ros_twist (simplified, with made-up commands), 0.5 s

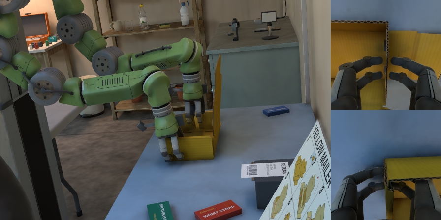R 470 -114 11, 14 5 -99, -1 100 5, 6, tips 18 -9 130, 18 13 129, -18 12 130, -18 -9 130. L 504 117 39, 0 0 -100, 0 100 0, 14, tips 18 17 130, 18 -14 130, -18 -14 130, -18 15 130. Base. Camera 766 -1410 594, -22 93 -30, 97 19 -13

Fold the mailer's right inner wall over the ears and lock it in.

right_twist: {linear: {x: -0.001, y: 0.000, z: 0.000}, angular: {x: 0.00, y: 0.00, z: 0.00}}
right_gripper: {position: 0.000}
right_thumb: {thumb_x: 0.000, thumb_y: 0.000, thumb_z: 0.000}
right_index: {index_x: 0.000, index_y: 0.000, index_z: 0.000}
right_middle: {middle_x: 0.000, middle_y: 0.002, middle_z: 0.001}
right_ring: {ring_x: 0.000, ring_y: 0.000, ring_z: 0.000}
left_twist: {linear: {x: 0.015, y: -0.085, z: 0.111}, angular: {x: -0.37, y: 0.00, z: 0.00}}
left_gripper: {position: 0.069}
left_thumb: {thumb_x: 0.000, thumb_y: 0.040, thumb_z: 0.031}
left_index: {index_x: 0.000, index_y: -0.042, index_z: 0.030}
left_middle: {middle_x: 0.000, middle_y: -0.041, middle_z: 0.029}
left_ring: {ring_x: 0.000, ring_y: 0.041, ring_z: 0.030}
cmd_vel: {linear: {x: 0.000, y: 0.000}, angular: {z: 0.000}}
